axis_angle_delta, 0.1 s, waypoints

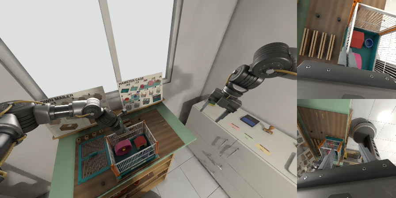R 461 -325 1247, 0 31 -95, -71 -68 -22, 70. L 542 116 1030, 20 -42 -89, -91 -42 0, 4. Base. Camera 136 -5 1619, 78 -4 -63, -5 -100 0

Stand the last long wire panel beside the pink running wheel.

right position: 0.0 0.0 0.1; rotation: -0.18 -0.66 0.73 0.3
left position: 0.0 0.2 -0.8; rotation: 0.84 0.51 0.19 0.8; gripper: 0.0
base: 0.0 0.0 0.1
